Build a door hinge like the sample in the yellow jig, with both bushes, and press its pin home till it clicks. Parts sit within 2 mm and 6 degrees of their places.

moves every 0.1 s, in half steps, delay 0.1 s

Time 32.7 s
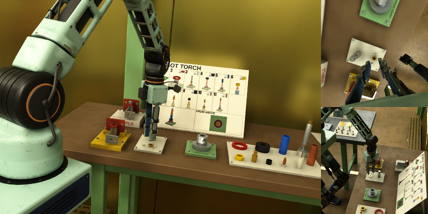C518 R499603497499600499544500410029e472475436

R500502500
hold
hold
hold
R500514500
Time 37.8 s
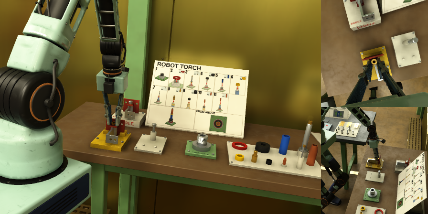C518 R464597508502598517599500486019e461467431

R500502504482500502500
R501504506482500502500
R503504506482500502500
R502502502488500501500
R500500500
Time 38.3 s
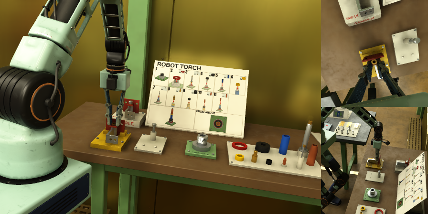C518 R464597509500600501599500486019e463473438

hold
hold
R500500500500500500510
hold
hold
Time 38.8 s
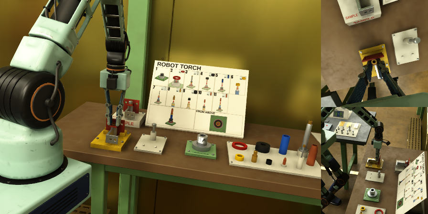C518 R464597509500600500599500486021e463473439

hold
hold
hold
R500482500
R504466502
R514462503500500500503
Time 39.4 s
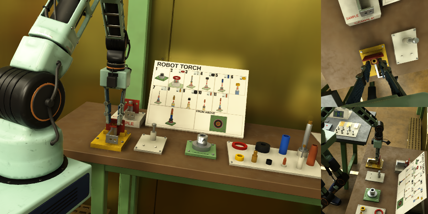C518 R464594509500600500599500486029e463473438

R528468503
R551472507
R569478507
R587486509500502500500
R598492512
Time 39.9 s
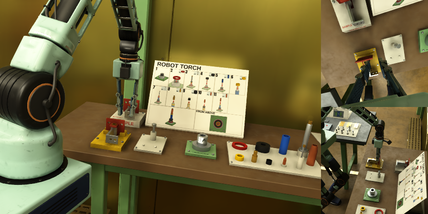C518 R477587510500600500599500486032e466472435

R594500511
R583508508
R561516506500500500500
R545520506
R524520504
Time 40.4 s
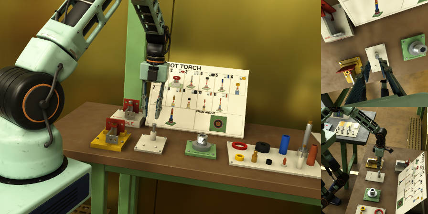C518 R499588512499600500599501485032e476477437

R510516501
R502510500
R500504500
hold
hold
hold
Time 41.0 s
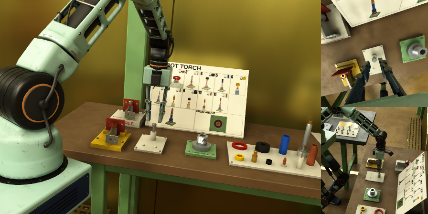C518 R501591513500600500599500485032e478480438

R500514500
R500528500
R500530500
R500520500
R500510500
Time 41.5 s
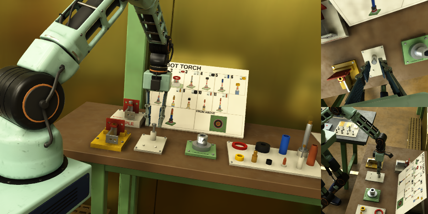C518 R501597513500600500599500485032e479482440

hold
hold
R498500500500500500477
hold
R500500500
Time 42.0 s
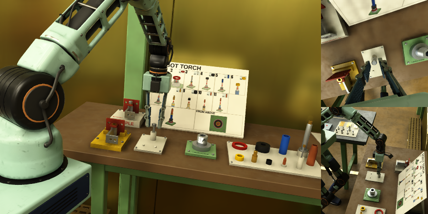C518 R501597513500600500599500485027e479482440

hold
hold
hold
hold
hold
R500480500
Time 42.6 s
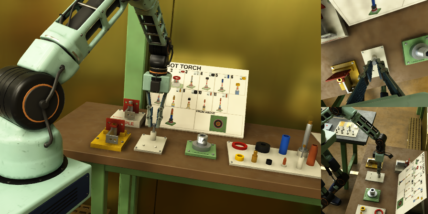C518 R501597513500600500599500485017e479482440

R500460500
R498448500
R494446501
R484452498
R471458495
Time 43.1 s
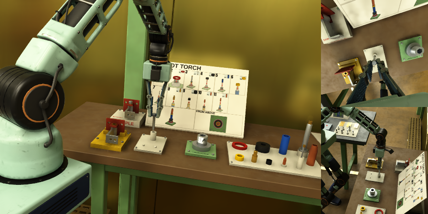C518 R500586513500600500599500485017e477478437

R455466494
R439470494
R421478492e470476485
R409482491e466478483
R406490489e463480488
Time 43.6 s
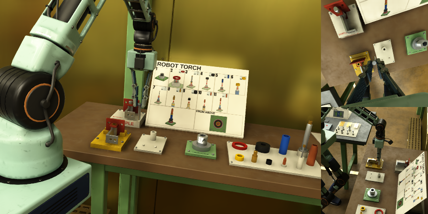C518 R484578511500600500599500485017e470471432

R413498491e467486493
R431508493
R451516495
R472520497
R488518499
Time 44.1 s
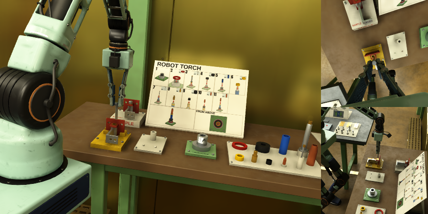C518 R465579509500600500599500485017e461468431

hold
R500502500
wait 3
R500502500
R500506500502500500500
R500510498
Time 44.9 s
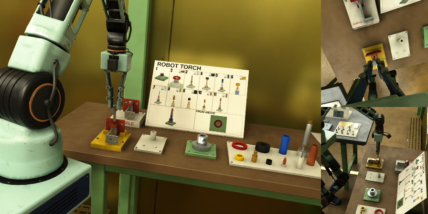C518 R464581509500600500599500485017e461468432

R502510500
R500510500
R500510500
R500510500
R500510500
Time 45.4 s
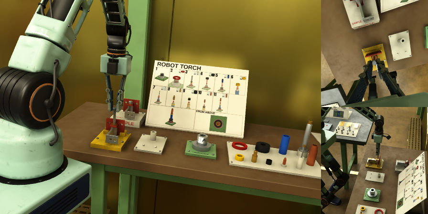C518 R464584509500600501599500485017e462469433

R500510500
R500510500
R500512500
R500512500
R500510500
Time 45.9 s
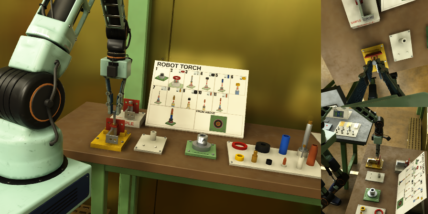C518 R464587509500600501599500485017e462470434

R500508500
R500508500
R500510500
R500512500
hold
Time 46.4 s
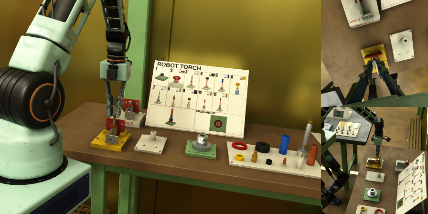C518 R464589509500600501599500485017e462470435

hold
hold
R500502500500500500510
R500502500500500500508
R500502500
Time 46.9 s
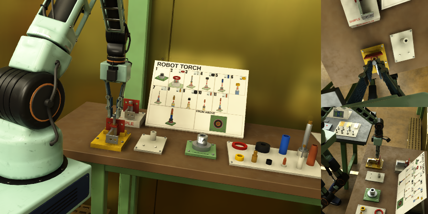C518 R464590509500600501599500485019e462471435

hold
R500498500
R500490500
R500482500
R500480500
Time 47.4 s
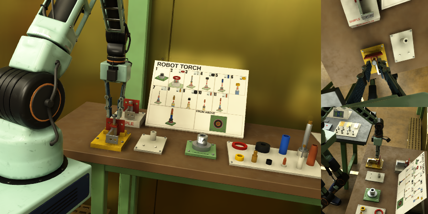C518 R464589509500600501599500485025e462471435

R500484502498500500500
R500490502
hold
hold
R500500500500500500475
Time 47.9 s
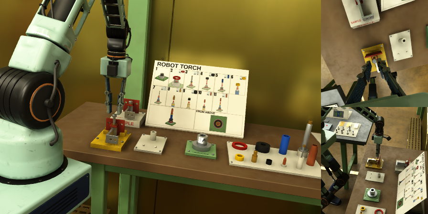C518 R464586509500600500599500485025e462470434

hold
hold
hold
hold
hold
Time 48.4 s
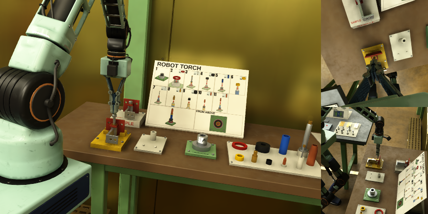C518 R464586509500600500599500485000e462470434

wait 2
R500502500
R500506500
R500510500
R500512500
R500512500
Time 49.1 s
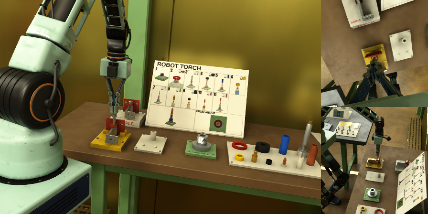C518 R464587509500600500599500485000e462470434

R500510500
R500512498
R500516498
R500518500
R500520500
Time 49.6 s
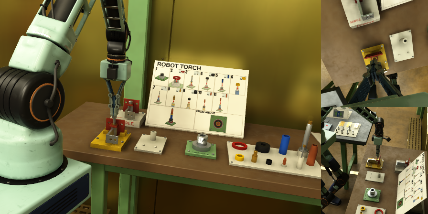C518 R464589509500600500599500485000e462471435

R500524498
R500526498
R498524498
R498522498
R500522498
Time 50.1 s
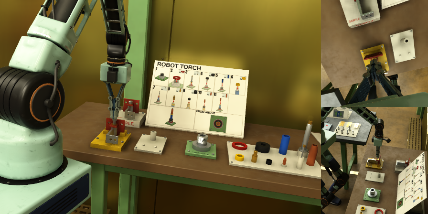C518 R464591509500600500599500485000e463472436

R500522500
R500522500
R498522498
R498522498
R500522498
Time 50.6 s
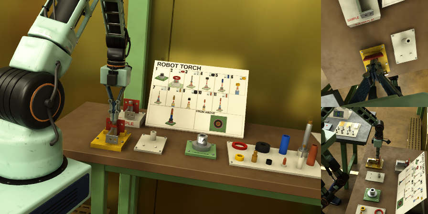C518 R464594509500600500599500485000e463473438

R500520498
hold
hold
R500500498
R500482498498500500540
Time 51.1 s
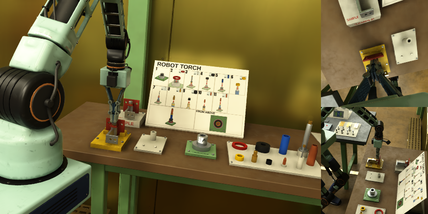C518 R464595509500600501599500485000e463473438

R497452494498500500540
R497430488500500500540
R498432482500500500540
R498444478500500500540
R496460482498500500533
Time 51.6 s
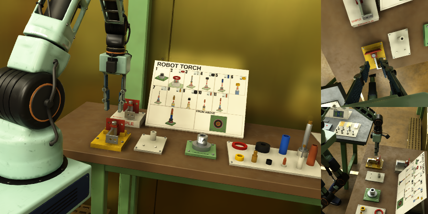C518 R463580506500600500599500485052e460466428

R497474488
R500488496
R500498498500500500500
R500502500
hold
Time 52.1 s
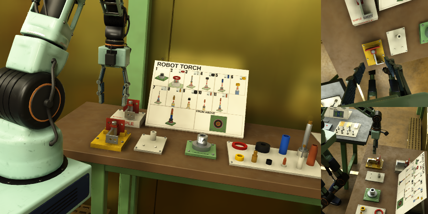C518 R463576504500600500599500485070e459465426

hold
hold
hold
hold
hold
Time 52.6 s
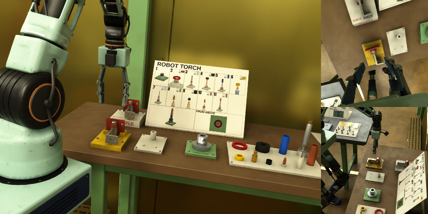C518 R463576504500600500599500485070e459465426

hold
hold
hold
hold
hold
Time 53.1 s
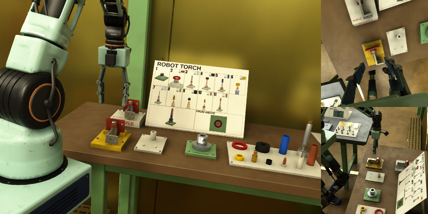C518 R463576504500600500599500485070e459465426

done
